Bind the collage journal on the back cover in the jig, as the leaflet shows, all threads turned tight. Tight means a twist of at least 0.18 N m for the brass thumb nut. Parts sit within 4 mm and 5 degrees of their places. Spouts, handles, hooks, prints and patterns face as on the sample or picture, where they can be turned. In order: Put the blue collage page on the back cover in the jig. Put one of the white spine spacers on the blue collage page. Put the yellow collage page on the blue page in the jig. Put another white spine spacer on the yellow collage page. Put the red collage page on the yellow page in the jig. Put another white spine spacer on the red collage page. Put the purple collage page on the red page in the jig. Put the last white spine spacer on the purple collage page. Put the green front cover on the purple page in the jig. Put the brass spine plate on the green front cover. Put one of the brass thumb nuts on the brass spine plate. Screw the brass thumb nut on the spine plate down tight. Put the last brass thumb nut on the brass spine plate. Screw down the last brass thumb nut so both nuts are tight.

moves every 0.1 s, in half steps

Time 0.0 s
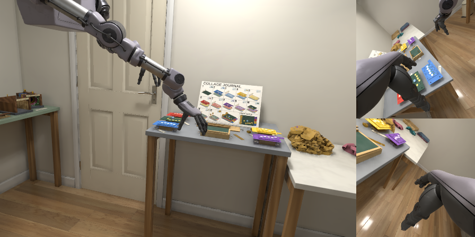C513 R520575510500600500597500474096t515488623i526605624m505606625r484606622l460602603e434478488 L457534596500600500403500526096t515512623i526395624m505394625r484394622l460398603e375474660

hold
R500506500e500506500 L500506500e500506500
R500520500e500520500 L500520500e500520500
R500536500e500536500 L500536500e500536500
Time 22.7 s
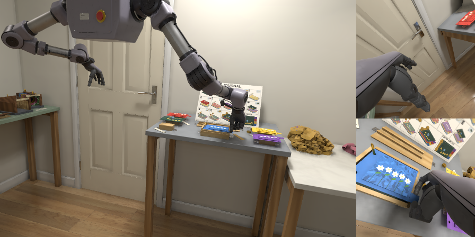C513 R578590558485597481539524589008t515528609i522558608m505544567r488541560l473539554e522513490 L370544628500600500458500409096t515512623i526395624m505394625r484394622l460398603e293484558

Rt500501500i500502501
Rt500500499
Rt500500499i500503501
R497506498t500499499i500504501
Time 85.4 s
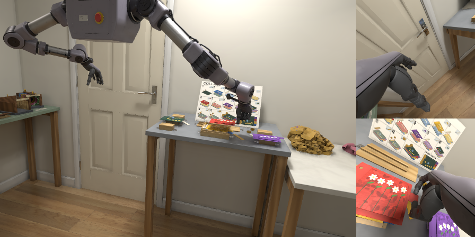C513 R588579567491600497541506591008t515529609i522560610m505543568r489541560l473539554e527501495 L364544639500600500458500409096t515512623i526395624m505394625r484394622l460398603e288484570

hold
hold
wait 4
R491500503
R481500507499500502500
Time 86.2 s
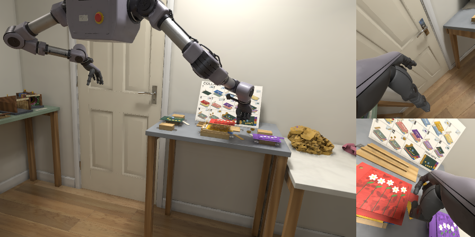C513 R588579567491600497541506591008t515529609i522560610m505543568r489541560l473539554e527501495 L364544639500600500458500409096t515512623i526395624m505394625r484394622l460398603e288484570

R474502507
R471502507
R474504507
R479506506
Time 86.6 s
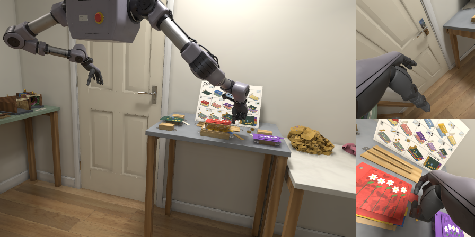C513 R582580568490599497541507591008t515529609i522560610m505543568r489541560l473539554e525502493 L364544639500600500458500409096t515512623i526395624m505394625r484394622l460398603e288484570

R489508505
R497510501
R500512500
R500512500
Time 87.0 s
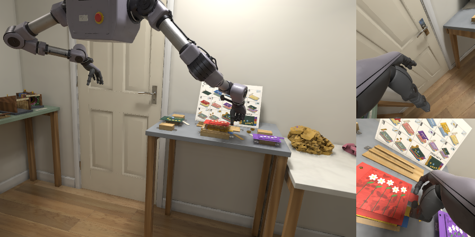C513 R581582569490599497541507591008t515529609i522560610m505543568r488541560l473539554e523504493 L364544639500600500458500409096t515512623i526395624m505394625r484394622l460398603e288484570

R499510502
R500510500
R501512498
R500512500
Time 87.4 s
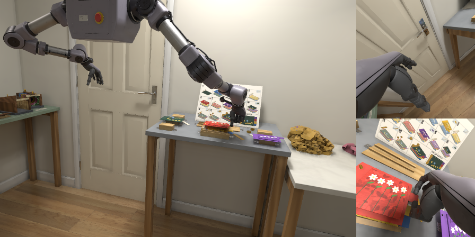C513 R581584569490599497541507591008t515529609i522560610m505543568r489541560l473539554e522505495 L364544639500600500458500409096t515512623i526395624m505394625r484394622l460398603e288484570

hold
hold
hold
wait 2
R501508498
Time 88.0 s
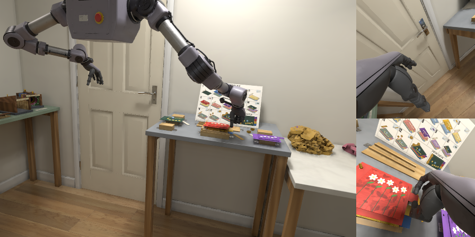C513 R580585569490599497541507591008t515529609i522560610m505543568r489541560l473539554e522506495 L364544639500600500458500409096t515512623i526395624m505394625r484394622l460398603e288484570

R501516498
R500514500
Rt502504498i500497499m500500499r500500499
Rt501501500i500499500m500500499r500500499
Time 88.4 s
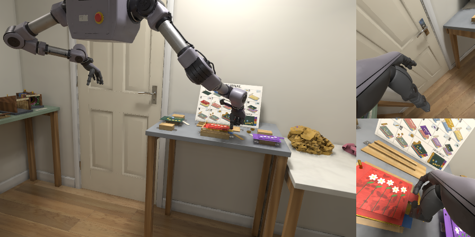C513 R581587569490599497541507591008t515529609i522560610m505543568r488541560l473539554e521507497 L364544639500600500458500409096t515512623i526395624m505394625r484394622l460398603e288484570

Rt500499500i500501500m500500501r500500501
Rm500500501r500500501
Rt499498500i500502500
Rt500498500i501504500m500500501r500500501l500500501
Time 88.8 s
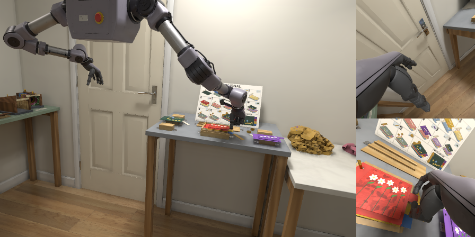C513 R581587569490599497541507591009t515528609i522561610m505543568r489541561l473539554e521507497 L364544639500600500458500409096t515512623i526395624m505394625r484394622l460398603e288484570

Rt500495500i500507500m500500503r500499503l500499503
Rt501492500i501509500m500500504r500499504l500499504
Ri501508500m500500504
Rt500497500m500500503r500500502l500500502
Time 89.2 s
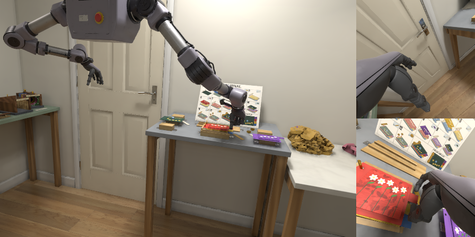C513 R581587569490599497541507591021t516521609i523570610m505543572r489540564l473538558e521507497 L364544639500600500458500409096t515512623i526395624m505394625r484394622l460398603e288484570

hold
Rr500500501l500500501
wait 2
R499488502t500504500i499496500
R494478506t500502499i500498499
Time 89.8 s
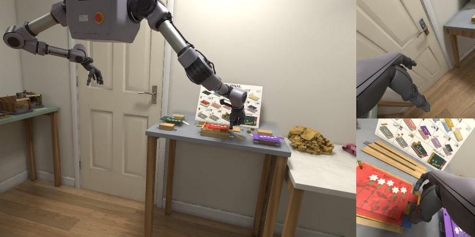C513 R580586569490599497541507591022t515521609i523572610m505543574r489540566l473538559e521507496 L364544639500600500458500409096t515512623i526395624m505394625r484394622l460398603e288484570

R478474519500496500500t501504499i500496499m500500499r500500499l500500499
R458476537500492500500t500501500i500498500m500500501r500500501l500499500
R438484557501486498500t500499500i500499500
R425492566502482497500t500501499i500497499m500500499r500500499l500500499
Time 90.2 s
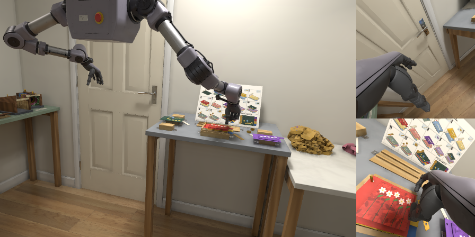C513 R573582576491600496536507593017t516524608i523568609m505543574r489540566l473537559e519508495 L364544639500600500458500409096t515512623i526395624m505394625r484394622l460398603e288484570

R419498571502478497500t500501500i500499500m500501500r500501500l500500501
R418500573502476497500t500501500i500499500r500500499l500501500
R421500572502476497500t500503500i500497500m500500499r500500499l500500499
R419500571503476495500t500500501i500501500m500500501r500500501l500500501
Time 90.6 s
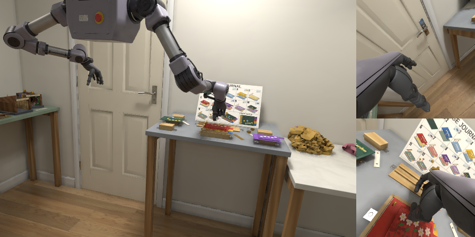C513 R556581590495600497521504598016t516525608i523567609m505544574r489540565l473538559e509518503 L364544639500600500458500409096t515512623i526395624m505394625r484394622l460398603e288484570

R419500571505476496500i500501501r500500501l500500501
R418500573504476498500t500499500m500500501l500500501
R422502571504476498500
R418502573504476498500
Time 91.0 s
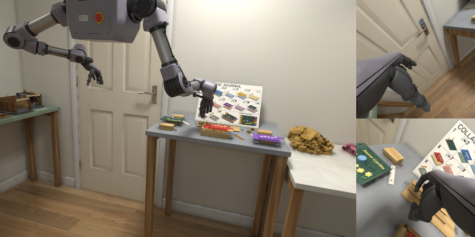C513 R539581605498600499504501600016t516525608i523568610m505544574r489540566l473538560e497526515 L364544639500600500458500409096t515512623i526395624m505394625r484394622l460398603e288484569

R420506570504476498500
R424514567504478498500
R436530556501482498500
R449546545501486498500
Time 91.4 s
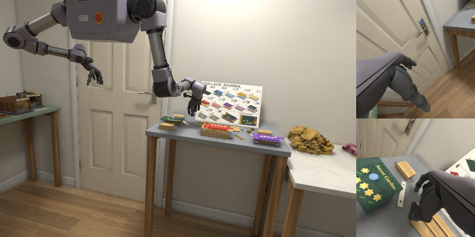C513 R524585619500600501488499599016t516525608i523568610m505544574r489540566l473538560e484530529 L364544639500600500458500409096t515512623i526395624m505394625r484394622l460398603e288484569

R472548524
R486542510
R499524502
hold
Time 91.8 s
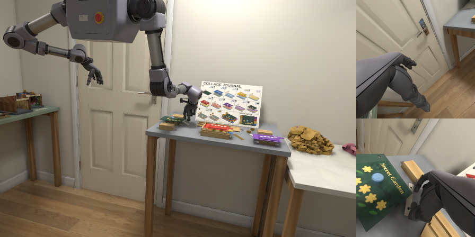C513 R520593623500600501485499599016t516525608i523568610m505544574r489540566l473538560e481530534 L364544639500600500458500409096t515512623i526395624m505394625r484394622l460398603e288484570

R501502498500498500500
hold
R500500500500500500500
hold
hold
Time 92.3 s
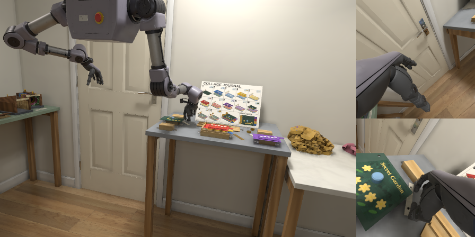C513 R520593623500600501484499599016t516525608i523568610m505544574r489540566l473538560e481530534 L364544639500600500458500409096t515512623i526395624m505394625r484394622l460398603e288484570

hold
R500512500
R500522500
R498522499502500501500
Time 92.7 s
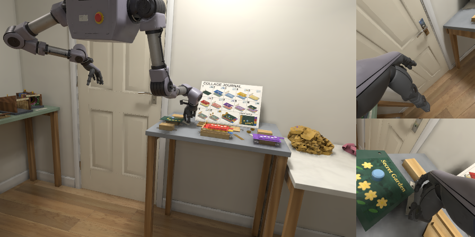C513 R520596623500600501484499599016t516525608i523568610m505544574r489540566l473538560e481530534 L364544639500600500458500409096t515512623i526395624m505394625r484394622l460398603e288484570

R500518500
hold
R500504500
hold
hold
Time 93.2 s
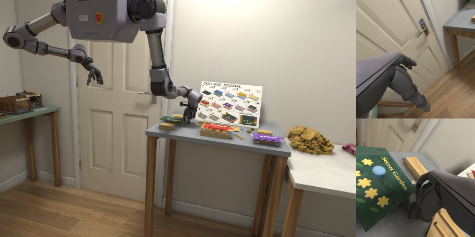C513 R520598623499600502484498599016t516525608i523568610m505544574r489540566l473538560e481530534 L364544639500600500458500409096t515512623i526395624m505394625r484394622l460398603e288484570

hold
Ri500501500
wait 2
R502502497
R503502492t500499501
R506504484
R507504478
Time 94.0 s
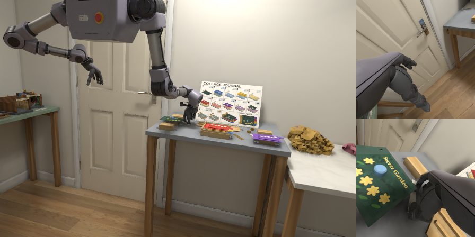C513 R520598621499600502484498599016t516525608i523568610m505544574r489540566l473538560e482530533 L364544639500600500458500409096t515512623i526395624m505394625r484394622l460398603e288484570

R509504475t499499501
R508504474
R508504474
R509504472t500498501
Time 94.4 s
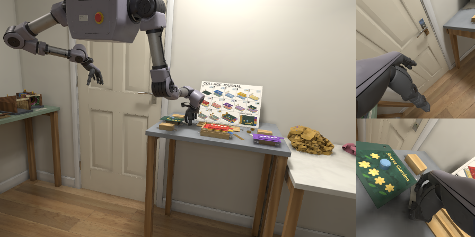C513 R522598616500600502485498599015t515526608i523568609m505544574r489540566l473538560e483530528 L364544639500600500458500409096t515512623i526395624m505394625r484394622l460398603e288484570

R509504472
R509504472t500498502i500499500
R509504472t500498502
R506504473t500497502
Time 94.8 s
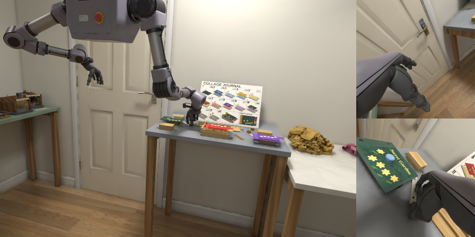C513 R524598611499600502485498599016t515525609i523568609m505544574r489540566l473538560e485530523 L364544639500600500458500409096t515512623i526395624m505394625r484394622l460398603e288484570

R508504474t500499500
R508504474t500501499
R509504472i500501501
R509504472
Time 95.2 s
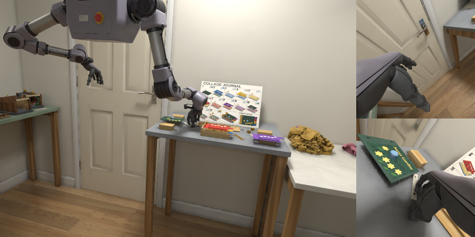C513 R526598606499600502485498599016t515524609i523567609m505544574r489540566l473538560e487529518 L364544639500600500458500409096t515512623i526395624m505394625r484394622l460398603e288484570

R509504472i500501502
R508504474i500502502
R508504474
R508504474
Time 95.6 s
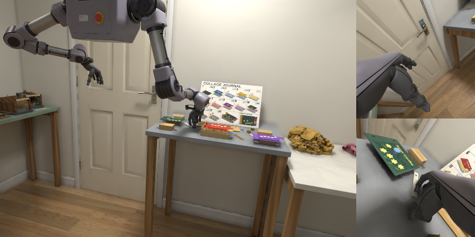C513 R528598601499600503485497599017t515525609i523569609m505544574r489540566l473538560e489528513 L364544639500600500458500409096t515512623i526395624m505394625r484394622l460398603e288484570

R507506476
hold
hold
Ri500499502
hold
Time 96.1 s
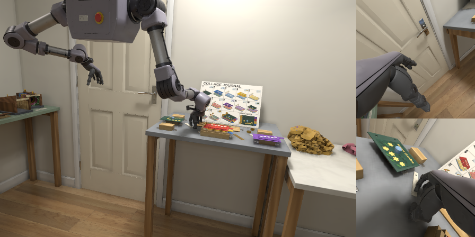C513 R529598599499600503485497599017t515525609i523569609m505544574r489540566l473538560e490528510 L364544639500600500458500409096t515512623i526395624m505394625r484394622l460398603e288484570

R499496497500500500500
R501490496i500499501
R499486497498500499500
R500482500i500500499
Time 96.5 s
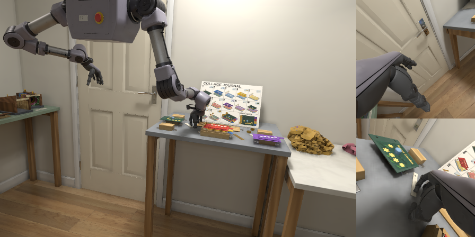C513 R529596598500600502485498599016t515525609i523568611m505544574r489540566l473538560e491527509 L364544639500600500458500409096t515512623i526395624m505394625r484394622l460398603e288484570

R499484502i500500499
hold
hold
hold
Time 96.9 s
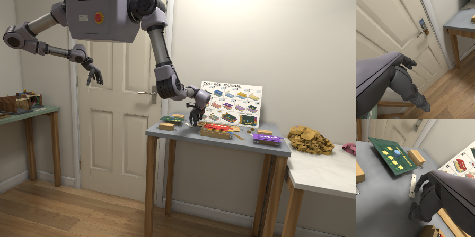C513 R529594598500600502485498599016t515525609i523568610m505544574r489540566l473538560e491527509 L364544639500600500458500409096t515512623i526395624m505394625r484394622l460398603e288484570

hold
hold
R500492500500508500500
R500484500500518500500
R499486502500536500500
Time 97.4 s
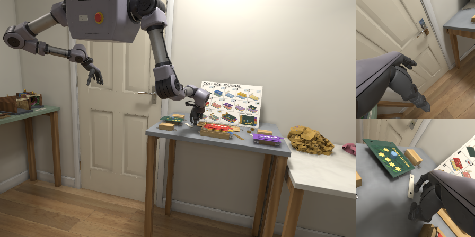C513 R529592598500600502493498600016t515525609i523568610m505544574r489540566l473538560e490527508 L364544639500600500458500409096t515512623i526395624m505394625r484394622l460398603e288484570

R498494503500550500500
R495498504499560502500
R497498505498560499500
R496498507498562499500
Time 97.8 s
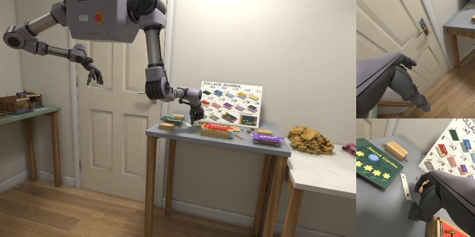C513 R528591599500600501534499594016t515525609i523568610m505544574r489540566l473538560e479530508 L364544639500600500458500409096t515512623i526395624m505394625r484394622l460398603e288484570

R494500506498560499500
R497500505500560500500
R498502506500560500500
R497504505498560499500
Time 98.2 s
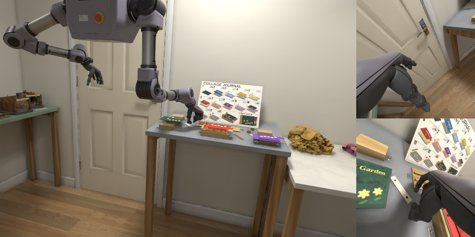C513 R528591600500600501570499571016t515525609i523568610m505544574r489540566l473538560e467532514 L364544639500600500458500409096t515512623i526395624m505394625r484394622l460398603e288484570

R496502507498560499500
R496502507498562499500
R497504505500558500500
R498510503500548500500
